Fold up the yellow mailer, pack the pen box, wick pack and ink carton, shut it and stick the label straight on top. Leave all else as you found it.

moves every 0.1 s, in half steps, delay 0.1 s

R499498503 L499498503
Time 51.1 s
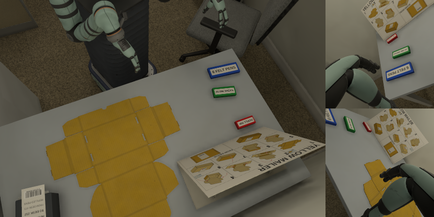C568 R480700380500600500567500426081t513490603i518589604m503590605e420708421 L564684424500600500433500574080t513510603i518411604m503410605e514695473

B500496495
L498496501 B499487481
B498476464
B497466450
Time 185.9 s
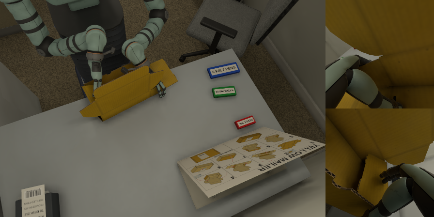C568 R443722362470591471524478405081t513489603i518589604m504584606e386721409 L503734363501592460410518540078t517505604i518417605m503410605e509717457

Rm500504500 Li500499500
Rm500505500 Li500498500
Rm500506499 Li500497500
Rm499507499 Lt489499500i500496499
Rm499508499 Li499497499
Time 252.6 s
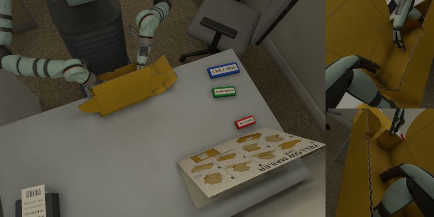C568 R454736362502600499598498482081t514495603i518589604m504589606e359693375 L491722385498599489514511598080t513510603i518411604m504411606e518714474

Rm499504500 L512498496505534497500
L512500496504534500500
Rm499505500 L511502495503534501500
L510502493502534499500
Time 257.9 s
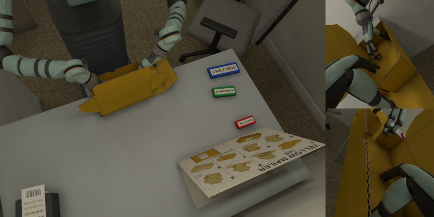C568 R455736361502600499598498482081t513492602i517589604m504589604e359693376 L497723383496600496576505564080t513511603i518411604m504411606e530702466

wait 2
Rm501485503
Rm501487503
Rm501490503
Rt501497501m501491503
Rt501496501m500492503
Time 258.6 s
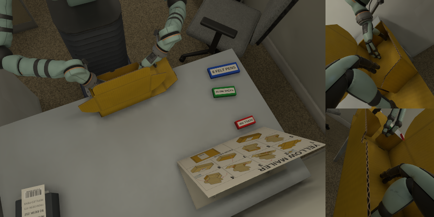C568 R455736361503600499598497482081t512493603i517589604m504583605e359693376 L497723383496600496576505564080t513511603i518411604m504411606e530702466

Rm500493503
Rt501498500m500495504
Rm500496503
Rm501497503
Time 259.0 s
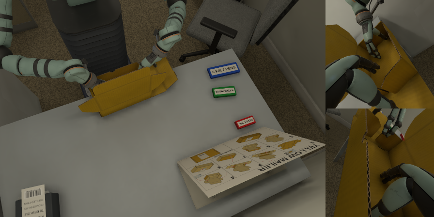C568 R455736361503600499598497482081t513489603i517589604m504584606e359693376 L497723383496600496576505564080t513511603i518411604m504411606e530702465

Rm501498503 L501496502501498502500
Rm501499503 L503478519500488509500
Rm500500502 L504460538498476519500
Rm500501502 L510466551496472522500
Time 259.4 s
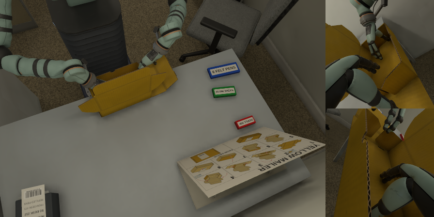C568 R455736361503600499598497482081t513489603i517589604m504585606e358693376 L497719387490599495569511571080t513511603i518411604m504411606e531702471

Rm500502501 L516480557493472522500e495520586
Rm500502501 L518494561493472522500e480526596
Rm500503501 L518502561491474522500e469526601
Rm500504501 L519504562491474522500e458522602
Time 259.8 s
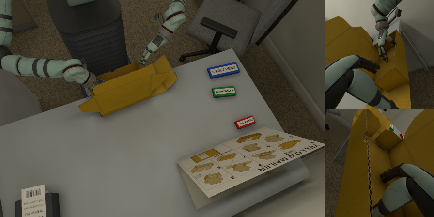C568 R455736361503600499598497482081t513489603i517589604m504585606e358693376 L500716400475596485550526583080t513511603i518411604m504411606e527707492

Rm500505501 L518508561491472522500
Rm500505501 L511524553489474522500
Rm500506501 L505540545486476521500
Rm500507501 L503548541484476522500
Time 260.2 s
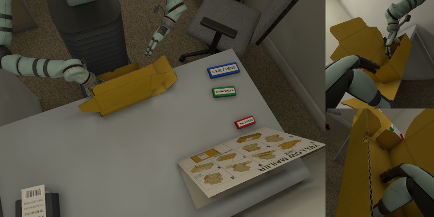C568 R454736362503600499598497482081t513490603i517589604m504586605e358693376 L501721412464588470527541587080t513511603i518411604m504411606e511712512

L502554539483476520500e389522559
Rm500508501 L501562533485476519500e388518540
L500568522485478519500e400514520
Rm500508500 L501580506484482517500e418512497
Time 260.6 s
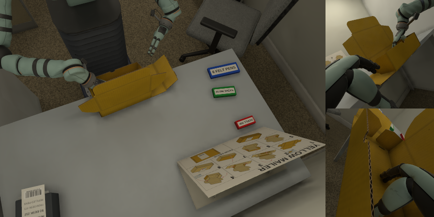C568 R454736362503600499598497482081t513490603i517589604m503587606e358693376 L501734419459577452504555584080t513511603i518411604m504411606e487716522

Rm500509500 L502588490486484512500e452512484
L511560469490490507500e493514472
Rt499500500m500509500 L524526450497494504500
Rm500509500 L528510441500496500500
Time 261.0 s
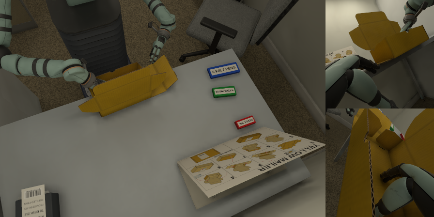C568 R454736362503600499598497482081t513490603i517589604m503588606e358693376 L503747413458570442493561579080t513511603i518411604m504411606e483720515

Rm500510499 L525502444500496500500
Rt500499500 L512476462505494502500
Rm500511499 L497452481512492501500
Rm500512499 L487442489514490502500i500499500
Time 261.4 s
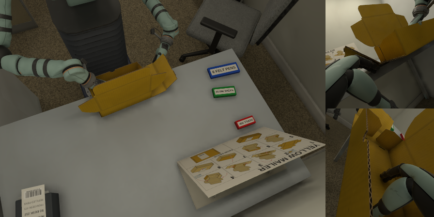C568 R454736362502600499598497482081t513489603i517589604m504588605e358693376 L506742405460572443490558581080t513511603i518413605m504411606e488721511

L478444489517490502500e503498505
L470448486518492504500i501496499e495502494
L465454484518492504500i501495498e488506486
L461462482518492504500i501494498
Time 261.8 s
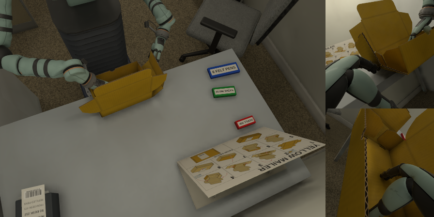C568 R454737362502600499598498482081t512488603i517589604m504598604e359693376 L499731403462578451482546587080t513510603i517414605m504411606e487721511

Rm500500501 L461468482518490504500e487510475
Rt500501500m500496502 L461474482515490503500i502495498e496506479
Ri501500500m500493502 L463478485513492504500e502504481
Rt501502501m500491503 L474478489510494506500e507504483
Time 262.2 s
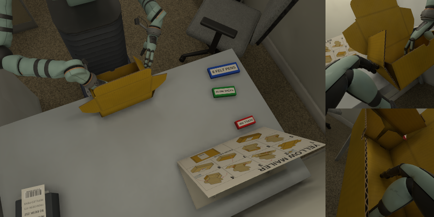C568 R455737362501600499598499482081t512488602i517589604m503601603e359693376 L491726400463583458475535590080t513510603i517410604m504411606e485722505

Rt501503501m500489503 L485476492507494510500i502497499e511504486
Rm500486503 L488478495505496511500e513502486
Rt501504501m500484504 L488482495507498505500e515502486
Rm500482504 L483488493510496497500e517502480
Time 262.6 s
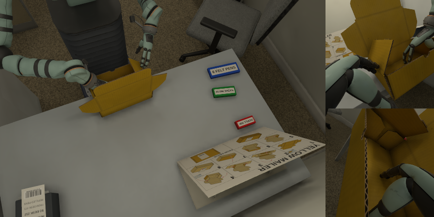C568 R455737362501600500598499482081t513487602i518589604m503600603e359693375 L488721398460583461469528591080t513511603i518408603m504411606e488723502

Rt501505502m500481504 L480490492513492491500i501500500e516502474
Rt501507502m500479504 L480492492516490483500i501501501e512504467
Rt501508503m500478504 L478496491519490475500i501502501e509504457
Rt501509503m500477504 L477500490519492472500i501503501m502500500e509504452
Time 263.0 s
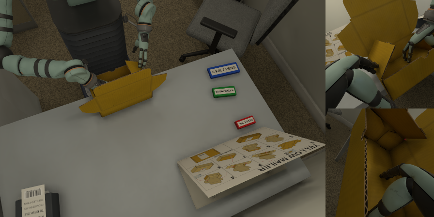C568 R455737362501600499598499482081t512488603i518588605m503596603e359693376 L485720397474591468464522591080t513511603i518408603m501410605e490724495

Rm500478503 L478502489517496471500m503500500e500504453
Rt502508502m501478503 L481506489517500471500i501503501e504502455
Ri501502499m502478503 L482508491516504474500e517498458
L487508493512506485500i501503501m504500500e516498474
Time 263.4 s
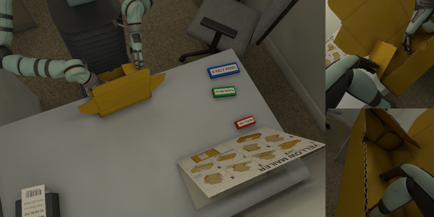C568 R455736362502600499598498482081t512491604i518589604m502591604e359693376 L483720396495597478465519592080t513510603i518409603m501410605e492724486

Ri500501500m502480503
Li501504502m505501501
Rm503480503
Li501505502m506501502
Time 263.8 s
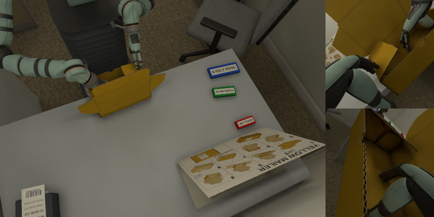C568 R455736361502600499598498482081t513492604i518589604m502590604e359693376 L483720396498598479466519592080t513510603i517409604m500410604e493724485

Rm503480503
Lm507501501
Rt502505501m503480503 Li502505501
Lm507501501
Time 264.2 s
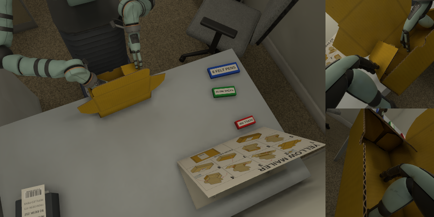C568 R455736361502600499598498482081t513492604i518589604m502590605e359693376 L483720396498598479466519592080t513510603i518410604m501410605e493724485

Rt502504501 Lm508501501
Rm503481503
Li501505502m509501501
Rm504481503 Li500506502m509502501
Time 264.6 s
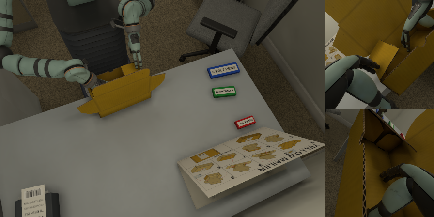C568 R455736361502600499598498482081t513493604i518589604m503589605e359693376 L483720396498598479466519592080t513511603i519411604m502410605e493724485

Rt501503500 Lm509502501
Li500507502m509502501
Li499507502m510502501
Rt500501499 Li499508502
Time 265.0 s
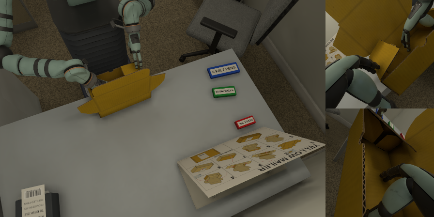C568 R455736361502600499598498482081t514493604i518589604m503589606e359693376 L483720396498598479465519592080t513511603i519412604m502410605e493724485

Li499509502
Rt500501500 Li499509502
Rm503482502 Li499508501m506504500
Li500508502
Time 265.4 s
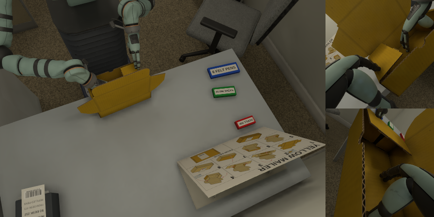C568 R455736361502600499598497482081t514493603i518589604m504589606e359693376 L482720396497598479467519592080t513511603i517417606m510408605e493724485

Li500508502m501504501
Rt499502500 Li500508502m499505501
Li500506501m498505501
Rt498502500 Li500504500m498505501
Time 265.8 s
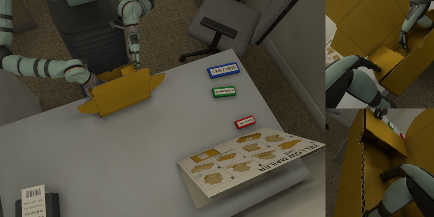C568 R455736361502600499598497482081t514493603i518589604m504589606e359693376 L482720396497598479467519593080t513511603i517419606m510409605e493724485

Lm497505501
Lm497505501
Rm502483502 Li501505501m496506501
Lm496506501
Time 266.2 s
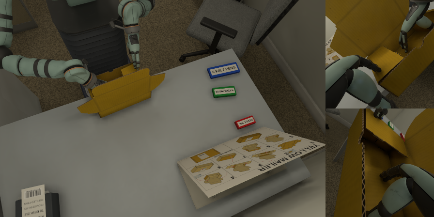C568 R455736361502600499598498481081t514494603i518589604m504589605e359693376 L482720396497598479468519593080t513510603i517420606m508409605e493724485

Rt497502500 Lm496507501
Lm496507501
Rm502483501 Lm496507501
Lm496507502
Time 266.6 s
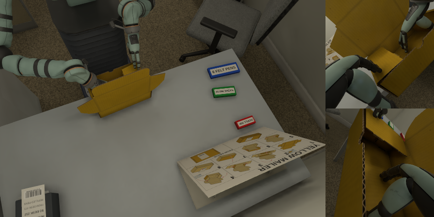C568 R455736361502600499598498481081t514494603i518589604m503590605e359693376 L482720396497598479468519593080t513510603i518422607m504410605e493724485

hold
Li500501501
hold
Rt497502501m503482503 Li500498499m498507501
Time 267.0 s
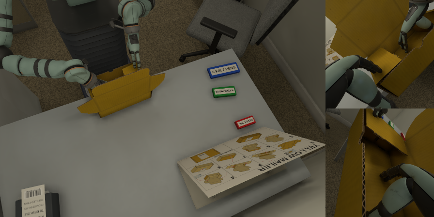C568 R455736361501600499598498482081t514494603i518589604m503590604e359693375 L482720396497598479468519593080t513510603i518422607m503410605e493724485

Li500497498
Li500495498
Li500496499m499508501
Rt496501500 Li500496500
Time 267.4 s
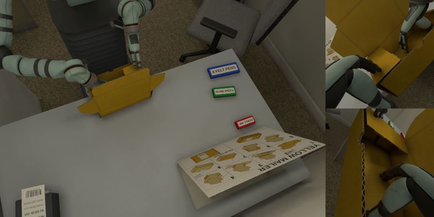C568 R455736361502600499598498481081t514494603i518589604m503590605e359693375 L482720396497598479468519593080t513510603i517418606m501410605e493724485

Li500495500
Li500494499m501508502
Lm502508502
hold
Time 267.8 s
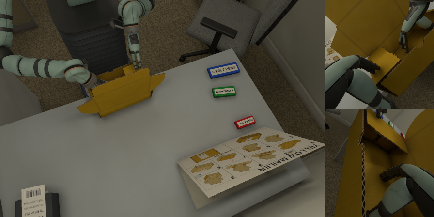C568 R455736361502600499598498481081t512494603i518589604m503589605e359693375 L482720396497598479468519593080t513510603i518412605m501410605e493724485

Lm502508502
Rt498502500m503483503 Lm502508502
Rt499502500 Lm502508502
hold
